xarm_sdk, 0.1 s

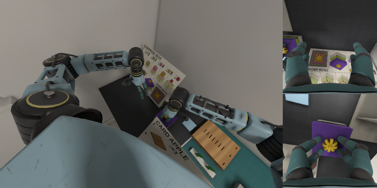R 367 6 102, 0 0 -100, -98 21 0, 38, tips 19 -28 130, 19 26 130, -19 27 130, -19 -26 130. L 394 234 191, 0 0 -100, 34 94 0, 112, tips 19 66 131, 19 -66 131, -19 -66 131, -19 66 131. Base. Camera 113 38 665, 46 28 -84, 52 -86 0
right.set_servo_cartesian([366.9, 5.6, 101.7, -180.0, 0.0, -102.2])
right.set_gripper_position(287)
right.move_thumb(19.0, -27.5, 130.4)
right.move_index(18.6, 26.4, 130.3)
right.move_middle(-18.6, 26.6, 130.4)
right.move_ring(-18.6, -26.0, 130.4)
left.set_servo_cartesian([394.3, 233.8, 190.7, 179.9, 0.1, 160.1])
left.set_gripper_position(850)
left.move_thumb(18.7, 66.2, 131.3)
left.move_index(18.6, -66.4, 130.9)
left.move_middle(-18.6, -66.2, 131.2)
left.move_ring(-18.6, 66.2, 131.0)
base.move(0.0, 0.0, 0.0)

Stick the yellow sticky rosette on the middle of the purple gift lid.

right.set_servo_cartesian([367.5, 5.1, 101.3, -180.0, 0.0, -102.3])
right.set_gripper_position(402)
right.move_thumb(18.0, -33.7, 131.2)
right.move_index(18.6, 35.4, 131.3)
right.move_middle(-18.6, 34.1, 131.2)
right.move_ring(-18.6, -34.2, 131.2)
left.set_servo_cartesian([394.6, 233.7, 190.6, 179.8, 0.0, 160.1])
left.move_thumb(18.6, 66.3, 131.1)
left.move_index(18.6, -66.3, 131.0)
left.move_middle(-18.6, -66.3, 131.1)
left.move_ring(-18.6, 66.1, 131.1)
base.move(0.0, 0.1, 0.0)
